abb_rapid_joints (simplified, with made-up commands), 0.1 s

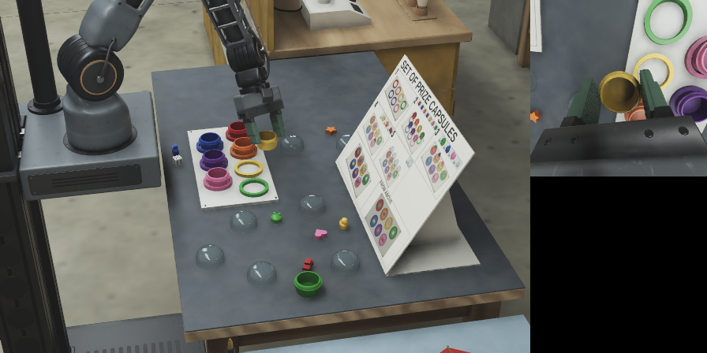R joints -18 32 126 -57 33 140, 429 30 77, 17 -42 -89, -94 -34 -2, 51. Torso joints 583. Base. Camera 171 -1670 1084, 12 83 -55, 99 -16 -2
MoveAbsJ [-17.9,32.3,126.1,-56.6,32.9,139.9], v10, fine, tool0;
g_MoveTo 51.2;
Set_torso [582.7];
Set_base [0.0,0.0,0.0];

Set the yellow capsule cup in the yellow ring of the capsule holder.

MoveAbsJ [-18.6,29.2,134.0,-62.4,30.9,147.5], v400, fine, tool0;
g_MoveTo 49.2;
Set_base [0.1,0.0,0.0];
